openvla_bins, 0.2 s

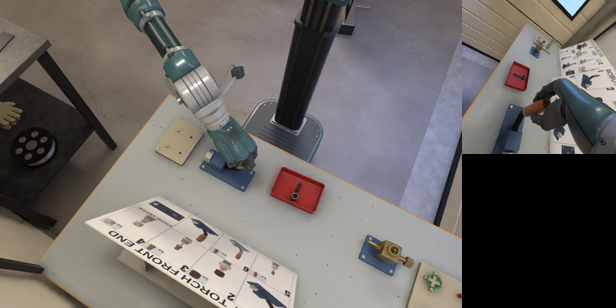R 22 6 786, 1 42 91, 74 61 -29, 18, tips 14 29 125, 23 63 126, 5 61 125, -10 43 56, -22 42 51. Camera 863, -1 -42 -91

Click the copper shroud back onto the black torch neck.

128 129 131 128 128 128 9 128 128 128 128 128 128 128 128 128 128 128 128 128 128 128
